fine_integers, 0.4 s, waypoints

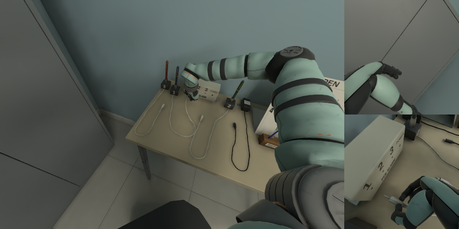R 603 -355 857, 65 8 -76, -60 -56 -57, 2, tips 15 27 90, 16 47 92, 5 37 54. L 434 257 1338, 86 -50 -7, -51 -86 -4, 81, tips 13 10 103, 18 -89 104, 3 -89 105. Base. Head -24 39. Camera 169 -34 1307, 57 -31 -76, -40 -91 8
60314,-35504,85704,-23369,11973,-8124,208,1487,2744,9016,1559,4701,9181,526,3723,5429,43423,25723,133809,19983,-5829,18883,8060,1268,1026,10333,1784,-8897,10428,341,-8946,10526,0,0,0,-4160,6863

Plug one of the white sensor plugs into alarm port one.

62050,-37222,85792,-23252,12088,-8118,0,1514,3058,8894,1613,4393,9029,526,3728,5545,43427,25706,133808,19976,-5833,18894,8060,1267,1024,10334,1784,-8896,10429,341,-8945,10527,-1,-1,3,-4154,6863
